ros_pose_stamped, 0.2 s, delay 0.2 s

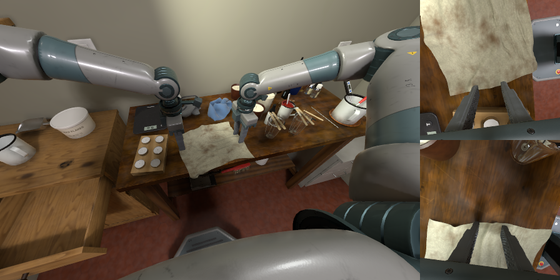R 525 -264 160, 0 -1 -100, -100 -9 0, 45. L 511 6 215, 0 0 -100, -100 0 0, 45. Base. Head -14 50. Camera 129 -20 672, 62 -16 -77, -25 -97 0
right_pose: {position: {x: 0.5246, y: -0.2637, z: 0.1605}, orientation: {x: 0.738, y: -0.675, z: 0.002, w: 0.002}}
right_gripper: {position: 0.0445}
left_pose: {position: {x: 0.5113, y: 0.0064, z: 0.2146}, orientation: {x: 0.708, y: -0.706, z: 0.002, w: 0.001}}
left_gripper: {position: 0.0450}
base: {forward: 0.0000, left: 0.0000, turn_left: 0.000}
head: {pan: -0.251, tilt: 0.878}

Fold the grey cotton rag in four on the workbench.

right_pose: {position: {x: 0.5246, y: -0.2642, z: 0.1574}, orientation: {x: 0.737, y: -0.675, z: 0.001, w: 0.002}}
left_pose: {position: {x: 0.5069, y: 0.0065, z: 0.1687}, orientation: {x: 0.753, y: -0.658, z: -0.001, w: -0.002}}
base: {forward: 0.0001, left: -0.0001, turn_left: 0.000}
head: {pan: -0.251, tilt: 0.877}
